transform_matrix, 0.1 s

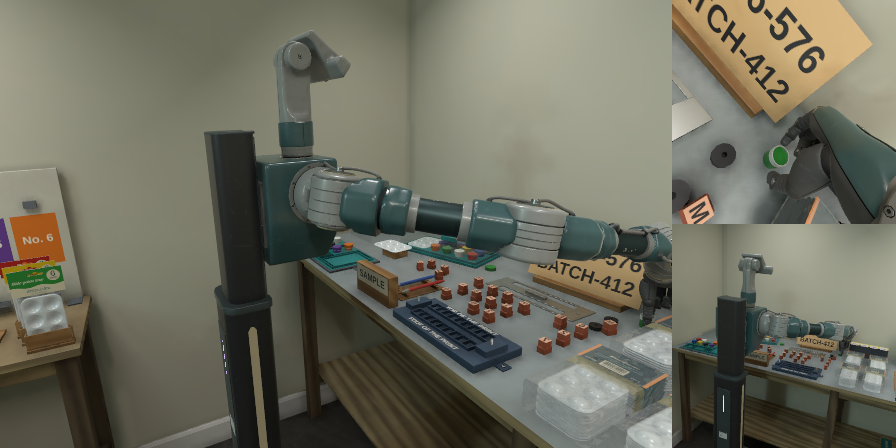R 713 -404 27, 0 0 -100, 94 34 0, 24, tips 15 20 125, 15 74 125, 7 44 74, -10 40 66, -21 39 59. Base. Camera -269 -861 488, 42 87 -25, 90 -44 -4
matrix: -0.341 0.940 0.002 0.713 0.940 0.341 0.000 -0.404 -0.001 0.002 -1.000 0.027; gripper: 0.024; thumb: 0.015 0.020 0.125; index: 0.015 0.074 0.125; middle: 0.007 0.044 0.074; ring: -0.010 0.040 0.066; little: -0.021 0.039 0.059
base: 0.000 0.000 0.000

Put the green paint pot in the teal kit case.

matrix: -0.341 0.940 0.002 0.712 0.940 0.341 -0.001 -0.403 -0.001 0.002 -1.000 0.027; thumb: 0.015 0.021 0.125; index: 0.015 0.073 0.125; middle: 0.007 0.044 0.073
